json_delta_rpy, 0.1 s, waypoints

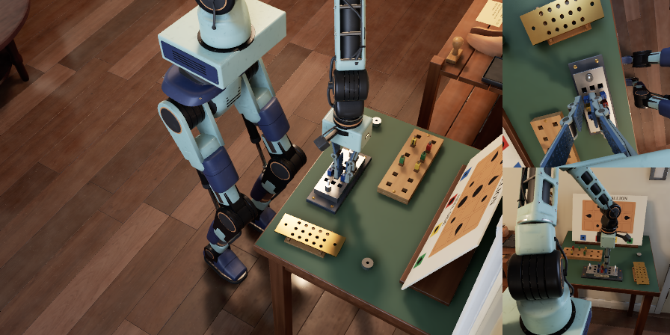R 459 -89 52, 0 1 -100, -99 -11 -1, 15. Base. Camera 919 -888 1163, -45 47 -76, 77 63 -6

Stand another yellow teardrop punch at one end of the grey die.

{"arm": {"position": {"x": 9.9, "y": 11.6, "z": 32.0}, "rotation": {"roll": 0.1, "pitch": 0.0, "yaw": 5.4}, "grip": 0.16}, "base": {"forward": 0.6, "left": -0.5, "turn_left": 0.0}}
